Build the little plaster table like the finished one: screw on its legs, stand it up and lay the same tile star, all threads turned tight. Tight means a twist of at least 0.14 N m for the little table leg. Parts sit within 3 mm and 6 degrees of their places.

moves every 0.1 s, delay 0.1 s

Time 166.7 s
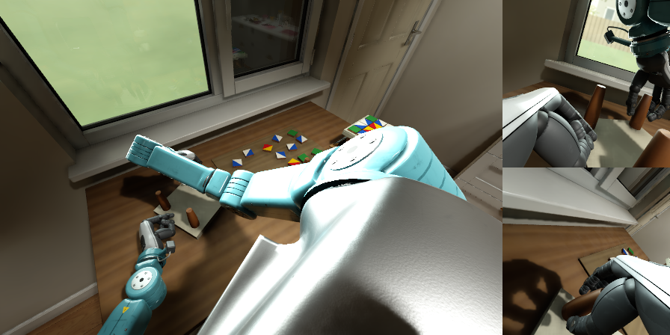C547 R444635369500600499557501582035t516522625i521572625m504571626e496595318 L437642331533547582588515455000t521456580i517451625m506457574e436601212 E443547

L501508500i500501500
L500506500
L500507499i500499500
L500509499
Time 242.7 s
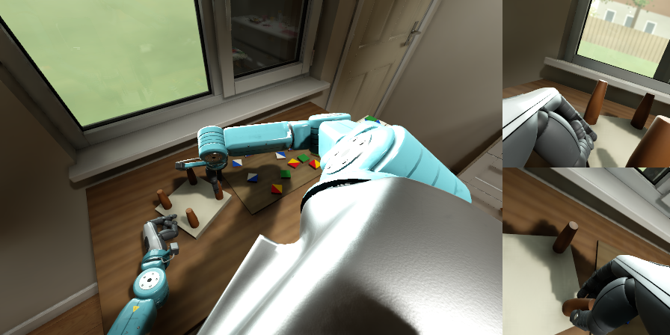C547 R472631353500596471497529596018t516531624i521563625m504565626e546575347 L438644332533545583588516456000t521456580i517451625m506457574e441603214 E443547

R502501500500517499500t500499500i500502500m500502500 Li497490502
Rt500499500i499502500m500503500
Rt499499500i499502500m500503500
Rt499494500i500506500m500505500
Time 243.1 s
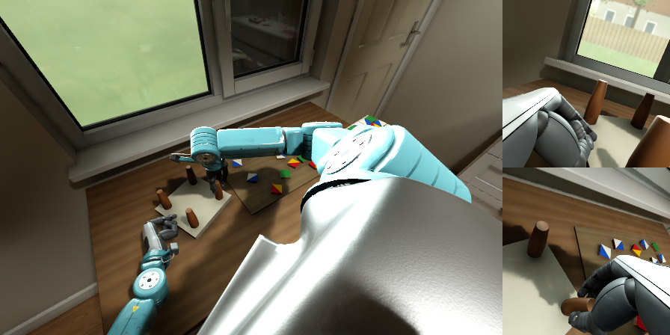C547 R472631353492596473526529592023t516528624i521566625m504567626e542578346 L438644332533546583588516456000t521456580i517450625m506457574e441603214 E443547

Rt499493500i500507500
Rt500495500i500504500
R499501501500499500500
R498502500501489500500
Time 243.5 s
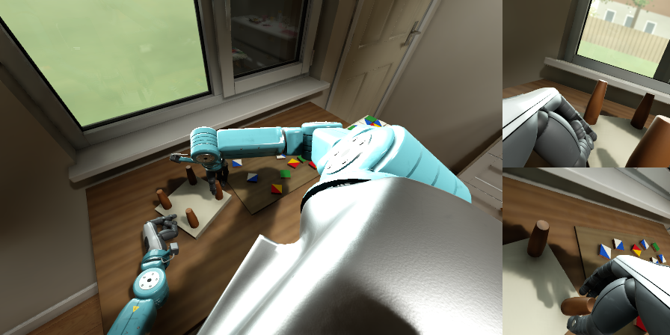C547 R472631353492596472526529592035t515522624i521572625m504572626e542578346 L438644332533546583588516456000t521456580i517450625m506457574e441603214 E443547

R497502499503475499500
R497502498504460500500
R497503498504449501500e520478507
R498503499504444501500
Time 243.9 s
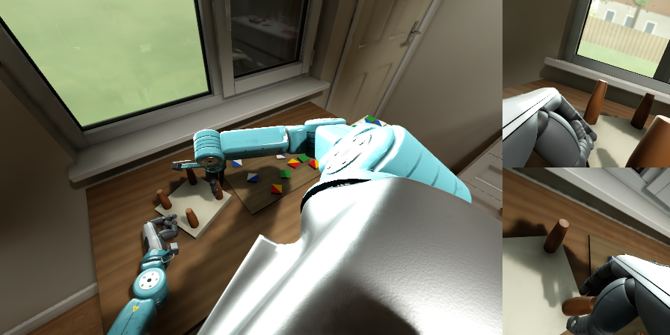C547 R472632353501597475494525597036t515521624i521572625m504572626e546575347 L438644332533545583588516456000t521456580i517450625m506457574e441603214 E443547

R499502498504442502500
R499502498503442504500
R500503498502442504500
R500503500501447504500
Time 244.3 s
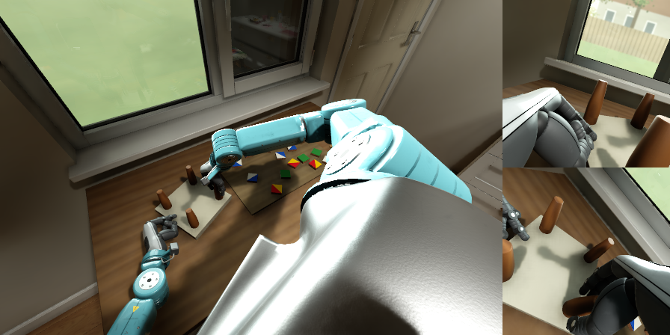C547 R472633352515598488424519562036t515521624i521572625m504572626e555565349 L438644332533545583588516456000t521456580i517450625m506457574e441603214 E443547

R500502500500452504500e505486503
R500501501500455504500
R500501502500457504500
R501502501499457504500
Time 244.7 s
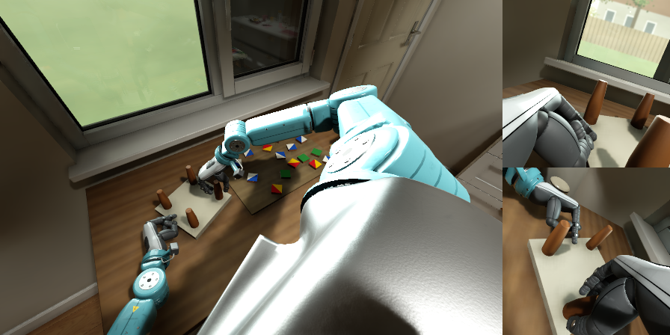C547 R472633352514599501401514496036t515521624i521572625m504572626e557559350 L438644332533545583588516456000t521456580i517450625m506457574e441603214 E443547

R501503500498454503500
R500503500497450503500
R500502501497447503500t500506500i500495500m500494500
R500502502496444503500t500512500i500489500m500489500
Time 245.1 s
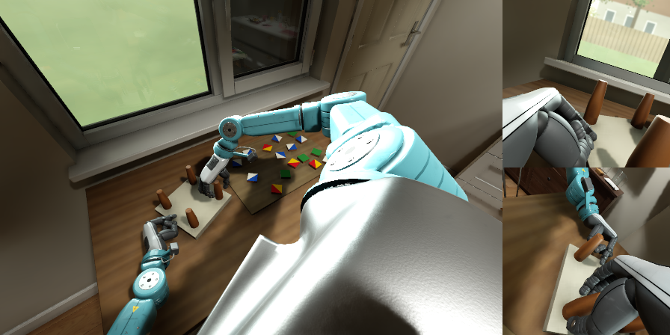C547 R473634352507600505424508436036t515521624i521572625m504572626e551564351 L438644332533546583588516456000t521456580i517450625m506457574e441603214 E443547

R499503502496447502500t500505499i500498499m500498499
R497503502496456501500t501514497i500492498m500496498e457509499
R497502502497470500500t501524492i499487496m500493497
R497501501498485500500t502531488i499481494m500490497
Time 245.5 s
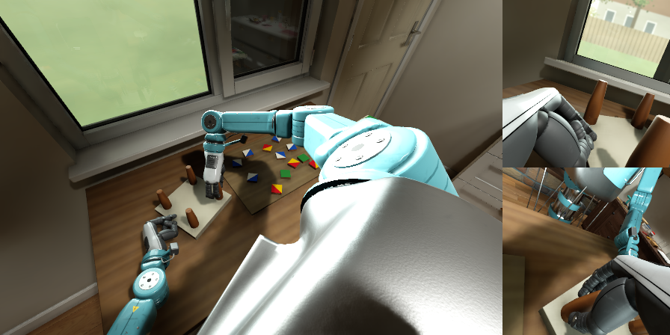C547 R472635353500600501485501401022t517528624i521565625m504566625e534570351 L438644332533546583588516456000t521456580i517450625m506457574e441603214 E443547

R497502500500499500500t501529488
R497502500501512499500t501529488i499481493m501491497
R498502500501524499500
R498502500500535500500
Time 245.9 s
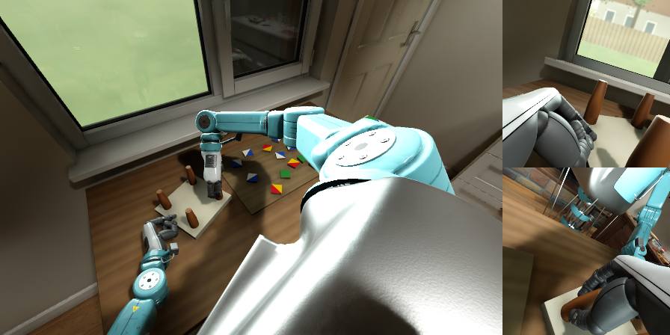C547 R472635353500600499491499400018t517531624i521564625m504563625e532571351 L438644332533546583588516456000t521456580i517450625m506457574e441603214 E443547

R498502500500541500500
R498502500500543500500
R498502500501540500500e535483500 Li497491501
R498502500500533500500
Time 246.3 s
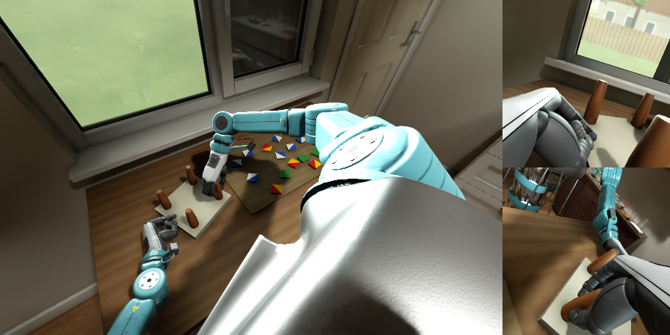C546 R472635353500600499441500419018t517530624i521564625m504564625e546568350 L438644332533546583588516456000t521456580i517450625m506457574e441603214 E443547

R498502501500523501500
R498502501
R498502501500504500500
R498502501
